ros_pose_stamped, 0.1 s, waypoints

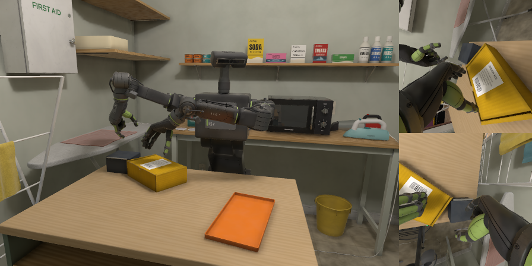R 426 -351 200, -61 20 -77, 59 -54 -60, 41, tips 15 8 125, 15 85 125, 6 44 74, -10 40 66, -21 39 60. L 483 -193 142, 35 -22 -91, 45 89 -4, 91, tips 16 6 124, 21 -100 125, 4 -98 126, -13 -98 122, -27 -98 106. Base. Camera 1465 253 445, -94 -25 -21, -26 96 1
right_pose: {position: {x: 0.4263, y: -0.3510, z: 0.1999}, orientation: {x: -0.844, y: -0.415, z: 0.242, w: 0.238}}
right_gripper: {position: 0.0413}
right_thumb: {thumb_x: 0.0152, thumb_y: 0.0082, thumb_z: 0.1246}
right_index: {index_x: 0.0151, index_y: 0.0854, index_z: 0.1253}
right_middle: {middle_x: 0.0063, middle_y: 0.0436, middle_z: 0.0743}
right_ring: {ring_x: -0.0101, ring_y: 0.0403, ring_z: 0.0662}
right_little: {little_x: -0.0212, little_y: 0.0390, little_z: 0.0596}
left_pose: {position: {x: 0.4830, y: -0.1932, z: 0.1417}, orientation: {x: 0.220, y: 0.952, z: -0.069, w: 0.201}}
left_gripper: {position: 0.0907}
left_thumb: {thumb_x: 0.0156, thumb_y: 0.0064, thumb_z: 0.1240}
left_index: {index_x: 0.0212, index_y: -0.1001, index_z: 0.1254}
left_middle: {middle_x: 0.0038, middle_y: -0.0984, middle_z: 0.1258}
left_ring: {ring_x: -0.0127, ring_y: -0.0984, ring_z: 0.1216}
left_little: {little_x: -0.0275, little_y: -0.0981, little_z: 0.1056}
base: {forward: 0.0000, left: 0.0000, turn_left: 0.000}

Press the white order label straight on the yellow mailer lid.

right_pose: {position: {x: 0.4261, y: -0.3510, z: 0.1989}, orientation: {x: -0.844, y: -0.415, z: 0.246, w: 0.234}}
right_gripper: {position: 0.0400}
right_thumb: {thumb_x: 0.0153, thumb_y: 0.0087, thumb_z: 0.1245}
right_index: {index_x: 0.0155, index_y: 0.0852, index_z: 0.1251}
right_middle: {middle_x: 0.0062, middle_y: 0.0437, middle_z: 0.0731}
right_ring: {ring_x: -0.0101, ring_y: 0.0404, ring_z: 0.0656}
right_little: {little_x: -0.0209, little_y: 0.0389, little_z: 0.0596}
left_pose: {position: {x: 0.4962, y: -0.1296, z: 0.1647}, orientation: {x: 0.220, y: 0.953, z: -0.069, w: 0.199}}
left_gripper: {position: 0.0917}
left_thumb: {thumb_x: 0.0146, thumb_y: 0.0068, thumb_z: 0.1244}
left_index: {index_x: 0.0210, index_y: -0.0994, index_z: 0.1259}
left_middle: {middle_x: 0.0039, middle_y: -0.1002, middle_z: 0.1256}
left_ring: {ring_x: -0.0126, ring_y: -0.1007, ring_z: 0.1221}
left_little: {little_x: -0.0276, little_y: -0.1002, little_z: 0.1047}
base: {forward: 0.0002, left: -0.0003, turn_left: 0.001}
